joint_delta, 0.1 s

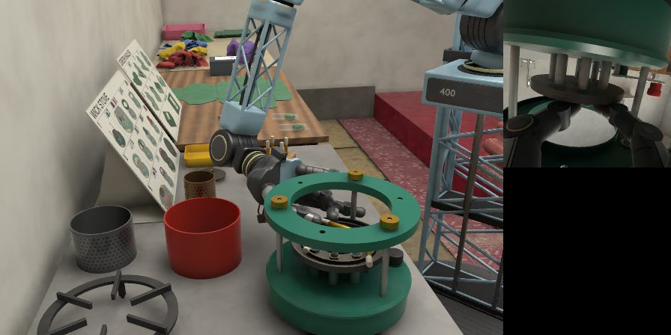R joints 32 61 2 101 69 86 102, 672 -58 122, 20 97 -16, -98 19 -11, 17, tips 0 -21 175, 30 125 156, 0 19 179, -30 125 157. Torso joints 507. Base. Camera 1301 381 540, -66 -64 -39, -68 73 -3

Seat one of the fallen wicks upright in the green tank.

R500500500500500500499499t500500500i500500501m500498500r500501500
